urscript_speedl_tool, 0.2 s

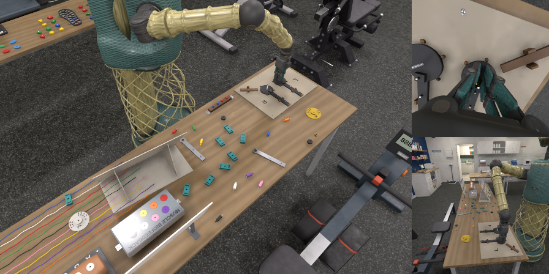R 467 1187 1403, -1 100 0, 76 0 65, 12. Base. Camera 1232, 0 79 61, 100 0 0

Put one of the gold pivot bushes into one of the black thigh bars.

speedl(in_tool([0.000, 0.004, 0.035, 0.00, 0.00, 0.00]), a=5)
rq_move(255)
set_base([0.000, 0.000, 0.00])
